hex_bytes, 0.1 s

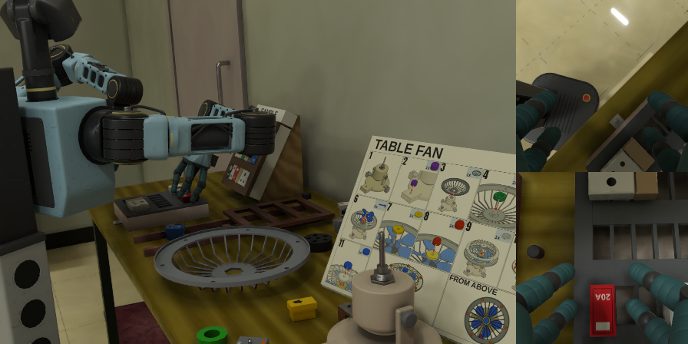R -222 412 1544, -42 89 -18, -40 0 92, 45, tips 19 -31 131, 19 30 131, -19 30 131, -19 -30 131. L -427 322 1506, -44 88 17, 36 0 93, 77, tips 19 47 131, 19 -46 131, -19 -47 131, -19 47 131. Base. Camera 481, -1 23 97, 100 6 0

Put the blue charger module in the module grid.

8087FC7F38008008009E48008008008008008008008008008008008008008008008008008004F9800800800800800800800800800800800800800800800
